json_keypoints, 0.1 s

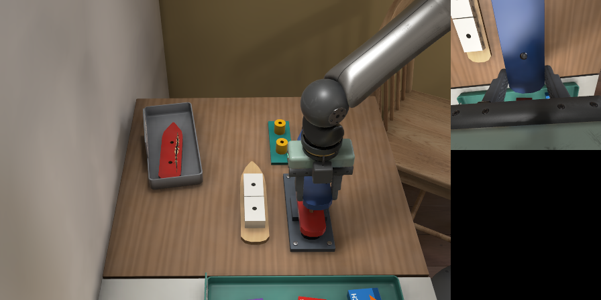R 590 118 141, -4 -4 -100, -100 0 4, 53. Base. Camera 743 828 929, 2 -72 -69, -100 -1 -2
{"arm": {"points": [595.6, 122.9, 260.5, 627.0, 118.4, 139.1, 553.9, 118.3, 142.2]}, "base": [0.0, 0.0, 0.000]}

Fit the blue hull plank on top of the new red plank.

{"arm": {"points": [596.2, 123.3, 257.6, 622.8, 118.8, 136.4, 559.7, 118.5, 139.1]}, "base": [-0.2, 0.0, 0.000]}
